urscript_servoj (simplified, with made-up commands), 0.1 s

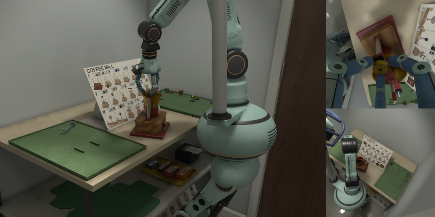R joints -49 5 131 -20 46 95, 233 213 205, 7 -16 -98, 85 -51 14, 31, tips 0 -23 146, 21 12 147, -20 12 146. Torso joints 287. Base. Camera -533 1267 563, 52 -79 -32, -82 -56 6
servoj([-0.8517, 0.0842, 2.2899, -0.3541, 0.7944, 1.6622])
rq_move(199)
set_thumb([0.000, -0.023, 0.146])
set_index([0.021, 0.012, 0.147])
set_middle([-0.020, 0.012, 0.146])
set_torso([0.287])
set_base([0.000, 0.000, 0.0000])

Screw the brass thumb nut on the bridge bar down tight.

servoj([-0.8533, 0.0847, 2.2899, -0.3577, 0.7951, 1.2080])
rq_move(196)
set_thumb([0.000, -0.024, 0.146])
set_middle([-0.021, 0.012, 0.146])
